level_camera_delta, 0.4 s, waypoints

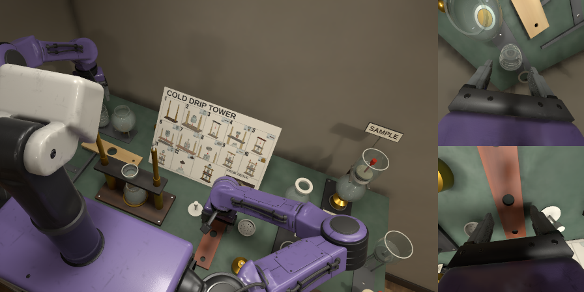R 100 991 430, 0 100 0, -93 0 36, 78. L -364 874 843, 0 100 0, -92 0 -40, 76. Base. Camera 1729, 8 79 60, 99 -11 0

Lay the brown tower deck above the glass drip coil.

R500523500500500500500 L500500500 B500500500
